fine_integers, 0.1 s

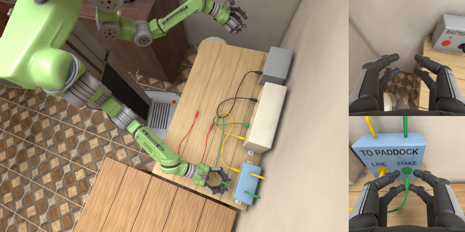R 590 -440 916, 87 -18 -45, -21 -98 0, 27, tips 18 -21 147, 18 21 146, -18 11 145, -18 -13 145. L 603 330 958, 82 -1 -57, -1 -100 0, 32, tips 18 23 146, 18 -24 146, -18 -24 147, -18 24 147. Base. Camera 558 -413 1847, -23 25 -94, 97 16 -20
59017,-44026,91558,25780,-2711,15804,2663,1837,-2138,14669,1842,2125,14649,-1842,1149,14533,-1842,-1255,14504,60325,32980,95792,27823,-65,14472,3152,1810,2339,14626,1842,-2413,14614,-1842,-2400,14664,-1842,2388,14684,0,0,0

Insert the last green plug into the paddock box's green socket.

59115,-44052,91578,25789,-2688,15812,2664,1837,-2140,14666,1842,2130,14643,-1992,208,14129,-2092,-302,14091,60339,32974,95783,27817,-58,14468,3151,1809,2296,14625,1842,-2420,14609,-1842,-2363,14629,-1842,2381,14690,2,0,0
